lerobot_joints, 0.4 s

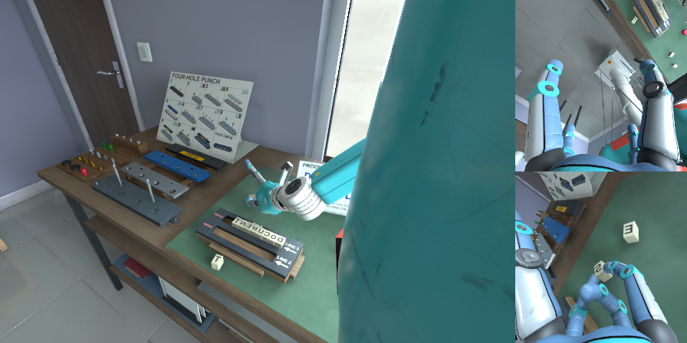R joints 0 55 -48 84 -37 -42 -62, 389 -531 47, 76 -36 -55, -49 23 -84, 73, tips 0 -104 100, 13 0 124, 0 -17 79, -13 0 125. L joints 103 16 -68 89 -78 95 4, 348 -67 477, 0 0 -100, 0 -100 0, 126, tips 0 73 123, 73 0 123, 0 -73 123, -73 0 123. Torso joints 650. Base. Head -60 32. Camera 120 -78 466, 42 -73 -53, -87 -50 0
{"right_j1.pos": -0.4, "right_j2.pos": 54.9, "right_j3.pos": -47.7, "right_j4.pos": 84.0, "right_j5.pos": -37.4, "right_j6.pos": -41.7, "right_j7.pos": -62.3, "right_grip.pos": 58, "right_thumb_x.pos": 0.0, "right_thumb_y.pos": -103.7, "right_thumb_z.pos": 100.5, "right_index_x.pos": 13.1, "right_index_y.pos": 0.0, "right_index_z.pos": 124.3, "right_middle_x.pos": 0.0, "right_middle_y.pos": -17.4, "right_middle_z.pos": 79.2, "right_ring_x.pos": -12.8, "right_ring_y.pos": 0.0, "right_ring_z.pos": 124.6, "left_j1.pos": 103.4, "left_j2.pos": 16.4, "left_j3.pos": -67.7, "left_j4.pos": 88.5, "left_j5.pos": -77.5, "left_j6.pos": 94.7, "left_j7.pos": 4.3, "left_grip.pos": 100, "left_thumb_x.pos": 0.0, "left_thumb_y.pos": 72.7, "left_thumb_z.pos": 123.1, "left_index_x.pos": 72.8, "left_index_y.pos": 0.0, "left_index_z.pos": 123.1, "left_middle_x.pos": 0.0, "left_middle_y.pos": -72.8, "left_middle_z.pos": 123.1, "left_ring_x.pos": -72.8, "left_ring_y.pos": 0.0, "left_ring_z.pos": 123.1, "t1.pos": 649.9, "forward.pos": 0.0, "left.pos": 0.0, "turn_left.pos": 0.0, "pan.pos": -60.0, "tilt.pos": 32.1}

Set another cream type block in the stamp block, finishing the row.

{"right_j1.pos": -0.4, "right_j2.pos": 54.6, "right_j3.pos": -47.7, "right_j4.pos": 83.6, "right_j5.pos": -37.7, "right_j6.pos": -41.6, "right_j7.pos": -62.1, "right_grip.pos": 58, "right_thumb_x.pos": 0.0, "right_thumb_y.pos": -104.3, "right_thumb_z.pos": 100.9, "right_index_x.pos": 17.1, "right_index_y.pos": 0.0, "right_index_z.pos": 124.3, "right_middle_x.pos": 0.0, "right_middle_y.pos": -17.2, "right_middle_z.pos": 79.7, "right_ring_x.pos": -16.8, "right_ring_y.pos": 0.0, "right_ring_z.pos": 124.6, "left_j1.pos": 103.4, "left_j2.pos": 16.4, "left_j3.pos": -67.7, "left_j4.pos": 88.5, "left_j5.pos": -77.5, "left_j6.pos": 94.7, "left_j7.pos": 4.3, "left_grip.pos": 100, "left_thumb_x.pos": 0.0, "left_thumb_y.pos": 72.7, "left_thumb_z.pos": 123.1, "left_index_x.pos": 72.8, "left_index_y.pos": 0.0, "left_index_z.pos": 123.1, "left_middle_x.pos": 0.0, "left_middle_y.pos": -72.8, "left_middle_z.pos": 123.1, "left_ring_x.pos": -72.8, "left_ring_y.pos": 0.0, "left_ring_z.pos": 123.1, "t1.pos": 649.9, "forward.pos": -0.1, "left.pos": 0.0, "turn_left.pos": 0.0, "pan.pos": -60.0, "tilt.pos": 32.1}
